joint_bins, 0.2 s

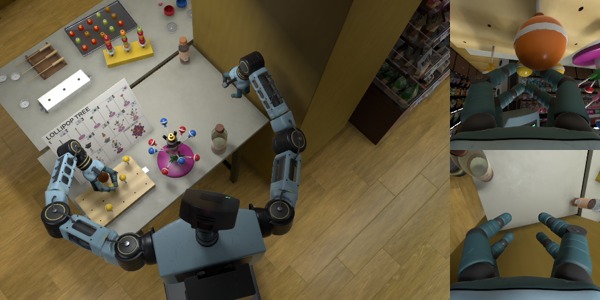R joints 79 29 -50 57 70 -97 -2, 641 -236 272, 17 22 -96, 90 36 24, 40, tips 18 -28 131, 19 28 131, -19 27 131, -19 -28 131. L joints 75 57 -97 70 -54 97 -38, 406 301 111, -52 -50 -69, 69 -73 0, 20, tips 18 17 131, 19 -19 131, -19 -8 127, -19 8 127. Torso joints 638. Base. Camera -233 55 1897, 36 -11 -93, -24 -97 3

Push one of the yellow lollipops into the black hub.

128 128 128 128 128 128 128 92 128 128 128 128 128 128 128 128 128 128 128 128 128 128 128 128 128 128 129 9 128 120 121 128 139 117 128 137 119 128 119 119 128 128 128 128
